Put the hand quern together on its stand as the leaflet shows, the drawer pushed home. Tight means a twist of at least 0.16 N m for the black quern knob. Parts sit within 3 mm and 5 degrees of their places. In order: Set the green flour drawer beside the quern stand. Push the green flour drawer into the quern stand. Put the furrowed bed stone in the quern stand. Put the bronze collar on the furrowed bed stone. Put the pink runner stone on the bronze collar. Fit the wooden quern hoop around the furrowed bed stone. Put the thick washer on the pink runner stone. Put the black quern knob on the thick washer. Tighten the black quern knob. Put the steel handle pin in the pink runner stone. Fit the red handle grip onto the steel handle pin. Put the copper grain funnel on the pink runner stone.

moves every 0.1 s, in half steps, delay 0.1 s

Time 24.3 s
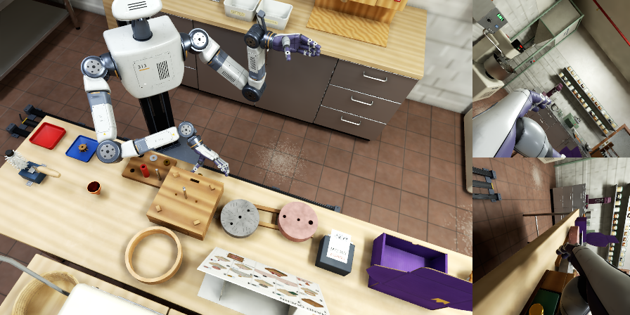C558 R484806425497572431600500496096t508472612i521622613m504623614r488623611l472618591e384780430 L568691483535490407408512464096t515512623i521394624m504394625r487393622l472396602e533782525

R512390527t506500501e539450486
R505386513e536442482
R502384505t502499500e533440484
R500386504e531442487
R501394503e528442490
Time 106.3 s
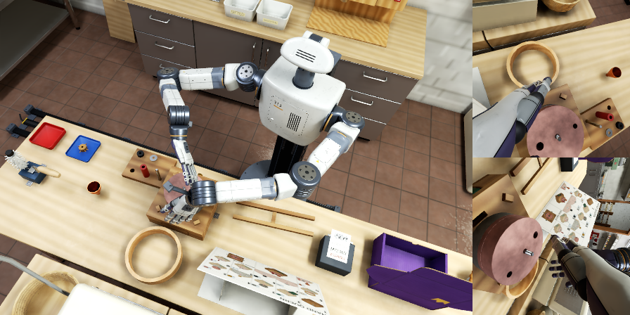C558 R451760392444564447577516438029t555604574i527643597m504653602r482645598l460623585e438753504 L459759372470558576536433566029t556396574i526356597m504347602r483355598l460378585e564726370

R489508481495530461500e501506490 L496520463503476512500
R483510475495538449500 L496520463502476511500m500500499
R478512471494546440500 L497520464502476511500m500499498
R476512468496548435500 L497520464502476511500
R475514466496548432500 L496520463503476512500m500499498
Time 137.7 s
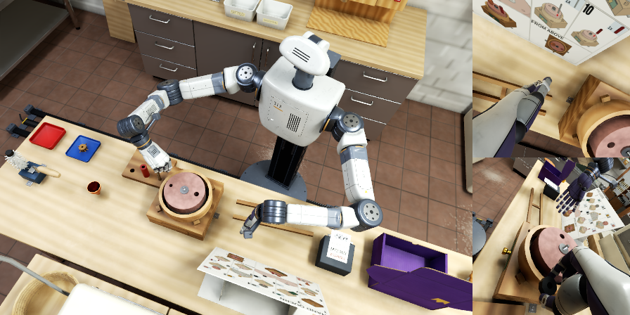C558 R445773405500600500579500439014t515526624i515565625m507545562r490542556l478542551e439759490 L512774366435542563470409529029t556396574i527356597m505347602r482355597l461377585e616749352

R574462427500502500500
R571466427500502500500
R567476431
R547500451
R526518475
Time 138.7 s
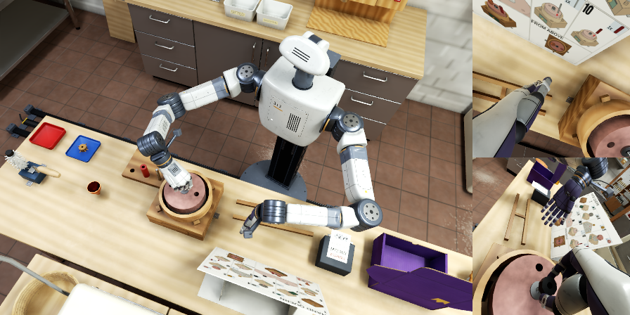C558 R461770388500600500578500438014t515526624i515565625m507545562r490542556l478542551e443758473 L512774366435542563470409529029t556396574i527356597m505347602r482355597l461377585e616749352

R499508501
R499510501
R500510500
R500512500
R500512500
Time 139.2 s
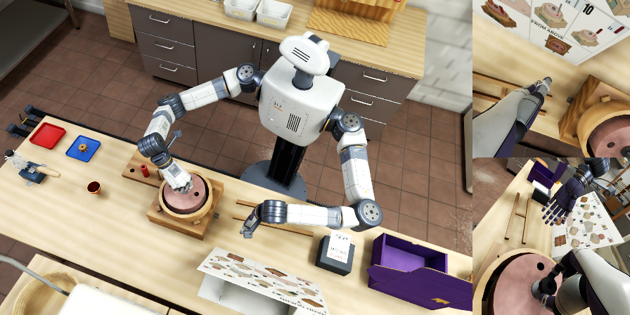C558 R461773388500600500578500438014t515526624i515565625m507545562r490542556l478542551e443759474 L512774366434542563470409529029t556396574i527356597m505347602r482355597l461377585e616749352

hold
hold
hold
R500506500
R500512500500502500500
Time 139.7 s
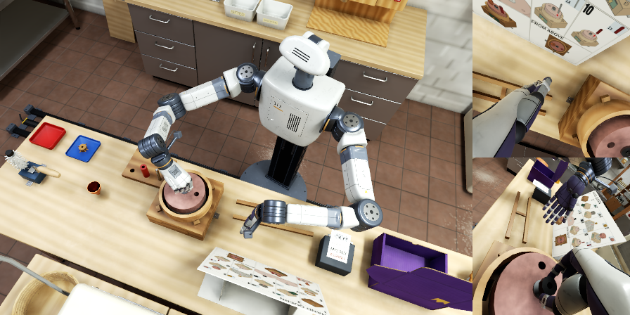C558 R461774388500600500578500438014t515526624i515565625m507545562r490542556l478542551e443760474 L512774366434542563470409529029t556396574i527356597m505347602r482355597l461377585e616749352

R500510500500506500500
R500504500500514500500
R501500499500532500500
R501500499500552500500
R500502500500580500500
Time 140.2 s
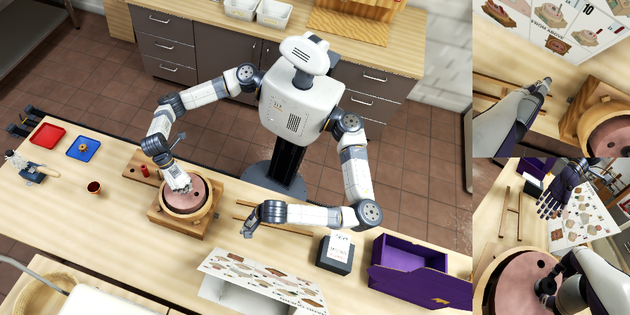C558 R461775388500600500563500422014t514526624i515565625m507545562r490542556l478542551e442761478 L512774366435542563470409529029t556396574i527356597m505347602r482355597l461377585e616749352

R500502500500600500500
R500502500500612500500
R500502500500616500500
R500502500500618500500t505519495r500501500
R500502500500618500500
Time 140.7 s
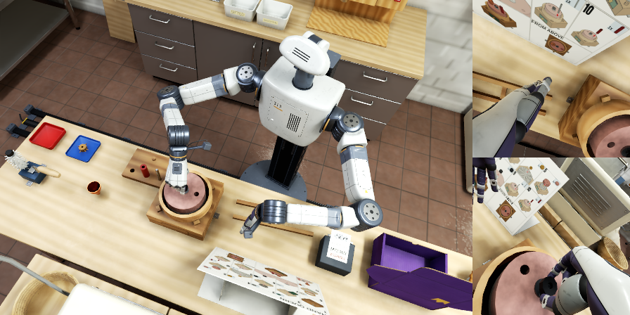C558 R461775388500600500474500404014t514526624i515565625m507545562r490543556l478542551e441760483 L512774366434542563470409529029t556396574i527356597m505347602r482355597l461377585e616749352

R501500499499602501500
R501500499500578500500e513494445
R501500499500546500500
hold
hold
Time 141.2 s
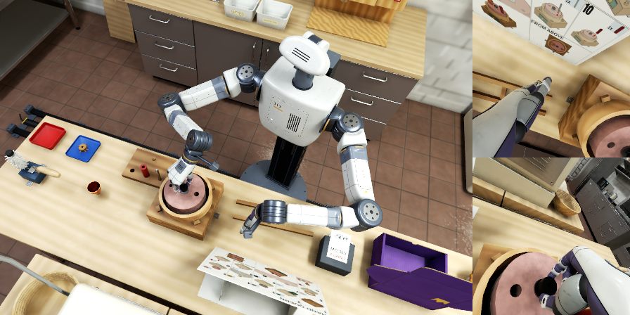C558 R461775388500600499425499434014t514526624i515565625m507545562r490543556l478542551e443760473 L512774366435542563470409529029t556396574i527356597m505347602r482355597l461377585e616749352

R501500499503500500500t503516496i502485496
R501496499t501507499i501494499
R501486499t500499500i500501500
R500474500500496500500t500497500i500502500
R499470507500482500500t500495500i500504500
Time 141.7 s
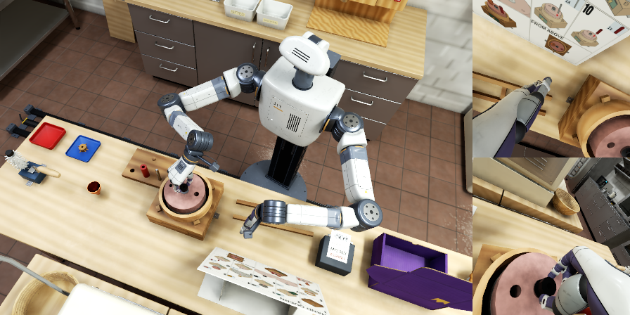C558 R461773388500600500426499433017t514524625i515567626m507545562r490543556l478542551e443758472 L512774366435542563470409529029t556396574i527356597m505347602r482355597l461377585e616749352

R496478516500464500500t500494500i500507500m500499504r500498503l501498502
R493488527500442500500t501497500i500505500m500498507r500499503l500499503
R490496532500428500500m499499508r500498506l501498505
R488498531500426500500m499500506r500500504l500499503
R491500528500432500500m500500505r500500502
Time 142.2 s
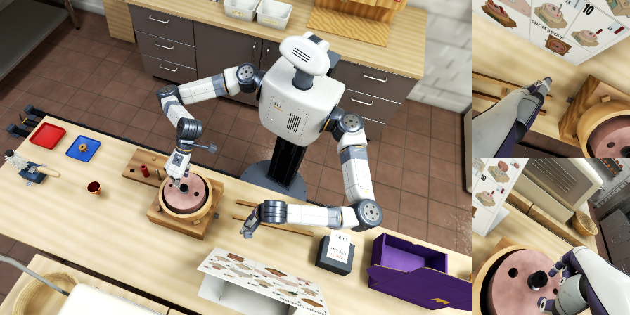C558 R459769395499600500472499404023t515520625i515573626m506544571r490541562l478540556e439758487 L512774366435542563470409529029t556396574i527356597m505347602r482355597l461377585e616749352

R493500521500448500500m500500502r500500502l500500502
R496500516499464499500m500500502r500500502
R499500507500482497500
Rr500500502l501500502
hold
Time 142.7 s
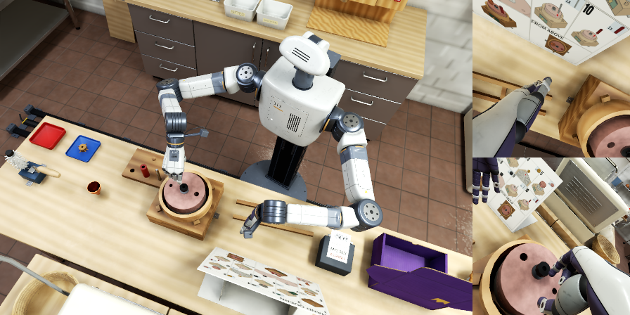C558 R458769398500600499494499400023t515520625i515573626m506543574r490541564l478540558e439758493 L512774366434542563470409529029t556396574i527356597m505347602r482355597l461377585e616749352

hold
Rt504502500i500503500m500500502
Rt528514498i500519499m499500514r500498507l500500501
Rt548536486i502544490m498528545r499506532l499500516
Rt547555469i505558478m496580544r494546553l492519540
Rt521563457i510545478m499601515r493598528l484562538
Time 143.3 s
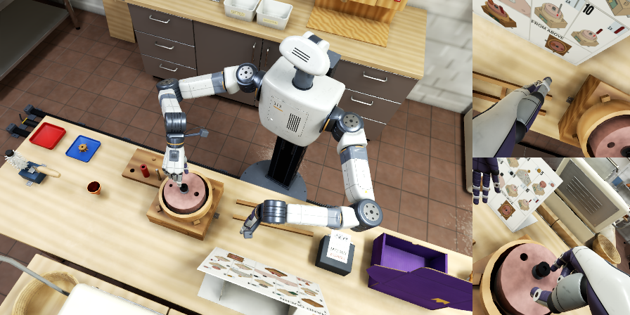C558 R458769398500600500493500400023t554542619i516605622m505554608r489541587l478538569e439758493 L512774366434542563470409529029t556396574i527356597m505347602r482355597l461377585e616749352

Rt493552461m500577487r494590503l480577511
Rt485530478i506507493m501533482r497553482l487561486
Rt489511493i503500499m501507494r500511492l496526484
Rt495497506i503493506m500476514r501493505l499506495
Rt493488513i503484513m501420512r503451517l503478513
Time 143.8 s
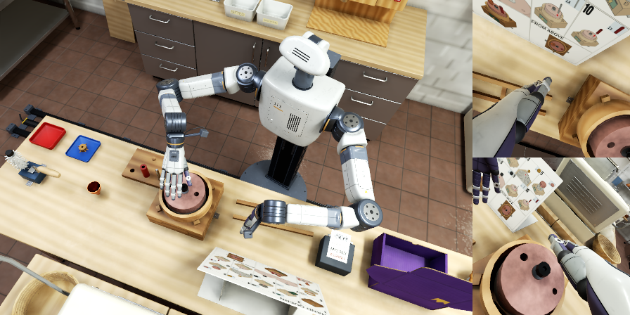C558 R458769398501600499493500400025t558602575i526638602m504646609r483637605l459620588e439758493 L512774366434542563470409529029t556396574i527356597m505347602r482355597l461377585e616749352

Rt486482516i503479515m501397472r506409493l513435510
Rt479480515i501479513m501424444r506414453l518421476
Rt482490505i500486507m501472450r503453439l513445453
Rt490496500l508482461
Rt497498499m500500493
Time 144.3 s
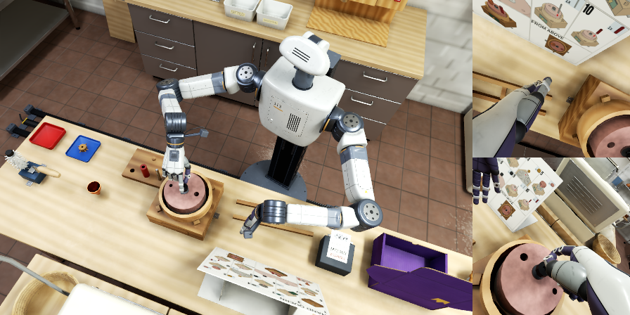C558 R458769398500600499493500400000t534581594i529611621m506539571r490537566l477536564e439758493 L512774366435542563470409529029t556396574i527356597m505347602r482355597l461377585e616749352

Rt500497501m500501494l501501495
R500510500m500501496l500501496
R499526501l500500498
R497538506t499499500l500500499
R496538510
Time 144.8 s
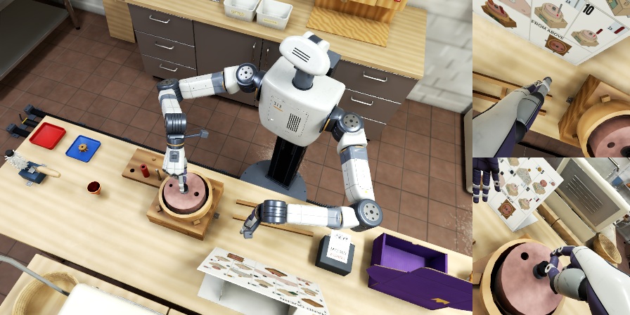C558 R458773398500600500493500400000t533579594i529610621m506540564r490538559l478537555e439760495 L512774366434542563470409529029t556396574i527356597m505347602r482355597l461377585e616749352

R490526515
R481512524
R480502531
R486502537501500501500
R500502537
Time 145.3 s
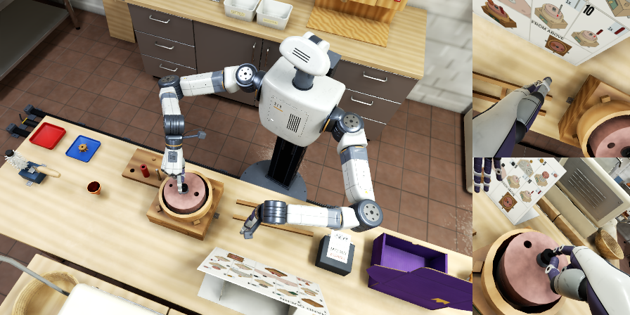C558 R455777403500600499493499400000t532578594i528615619m506540564r490538559l478537555e439759503 L512774366434542563470409529029t556396574i527356597m505347602r482355597l461377585e616749352

R514500534e500486534
R527500524i502494502
R534500512i503494502
R537502497
R535500485i504498501
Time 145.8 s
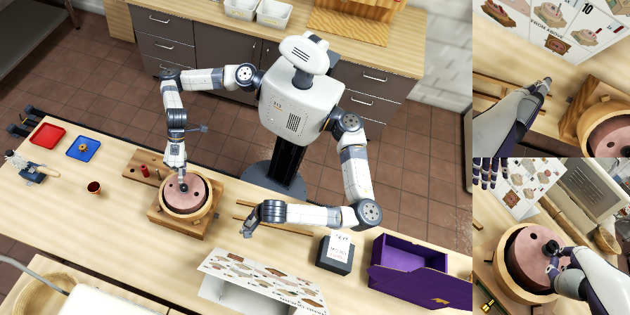C558 R458777409500600500492500400000t532578594i526606622m506540564r490538559l478537555e439758508 L512774367435542563470409529029t556396574i527356597m505347602r482355597l461377585e616748352

R526500475i504500500
R514502466
R499502465i503504499
R485502467i501505499
R475500477i501507498
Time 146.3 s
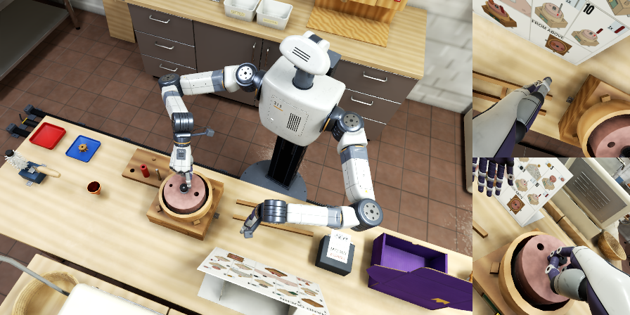C558 R462777403500600500494500400000t532578594i532601624m506540564r490538559l478537555e439760499 L512774366434542563470409529029t556396574i527356597m505347602r482355597l461377585e616748352

R465500490i497509498
R460502503i495509497
R462502515i493505499
R473502530i493501500
R490500535i495499501
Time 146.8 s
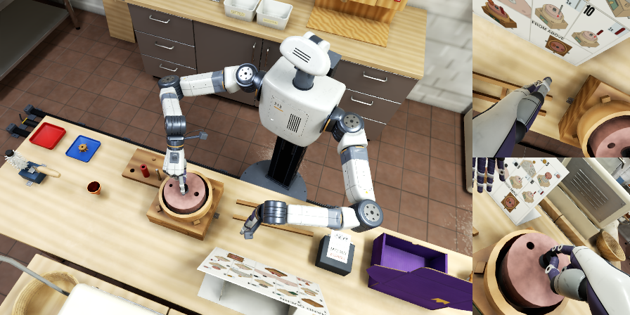C558 R455778402500600500494500400000t532578594i531619617m506540564r490538559l478537555e439759502 L512774366434542563470409529029t556396574i527356597m505347602r482355597l461377585e616748352

R505500534i497496502
R520500528i499493503
R530502519i500492504
R535502507i502491504
R540502495i506492503
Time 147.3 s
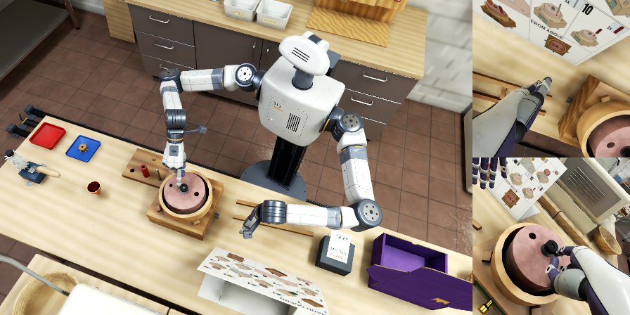C558 R457778409500600499491499400000t532578594i520615619m506540564r490538559l478537555e439758508 L511774366435542563470409529029t556396574i527356597m505347602r482355597l461377585e616748352

R538502479i508493503
R528502469i510498501
R510500462i506502500
R492502463i506505499
R476502470i503506498
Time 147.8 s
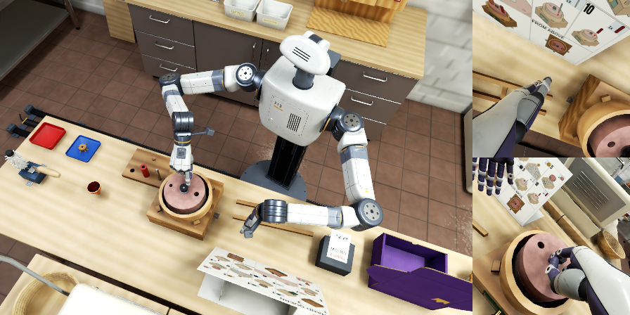C558 R463778404500600500494500400000t532578594i530599625m506540564r490538559l478537555e439760500 L512774366434542563470409529029t556396574i527356597m505347602r482355597l461377585e616748352

R468500481i502507498
R460500494i499508498
R460500508i496507498
R464500524i494504499
R479500535i492498501
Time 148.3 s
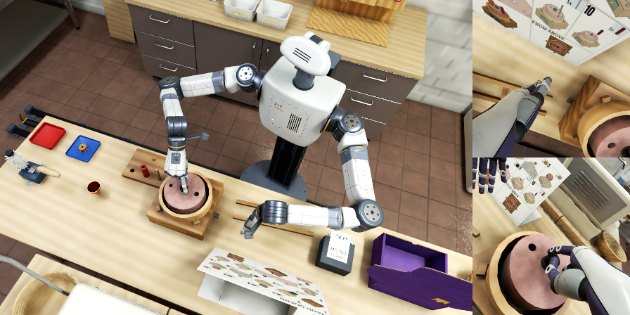C558 R456778401500600500495500400000t532578594i537617618m506540564r490538559l478537555e439760501 L512774366434542563470409529029t556396574i527356597m505347602r482355597l461377585e616748352

R496500538i494497502
R514500534i496492504
R527502527i499490504
R535500513i500488505
R538500499i503492503
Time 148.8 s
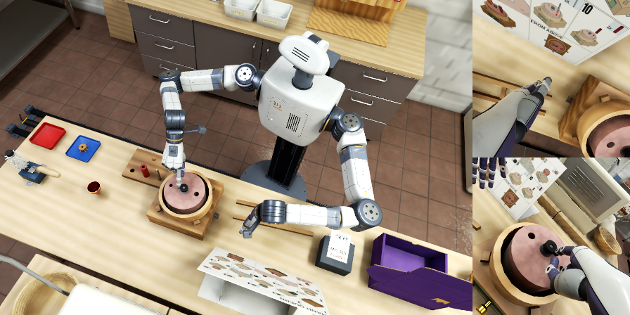C558 R456778409500600500492499400000t532578594i522613620m506540564r490538559l478537555e439758508 L512774366435542563470409529029t556396574i527356597m505347602r482355597l461377585e616748352

R538500485i505495502
R527502473
R514500466i505503499
R499500465i505505499
R485502467i504507498
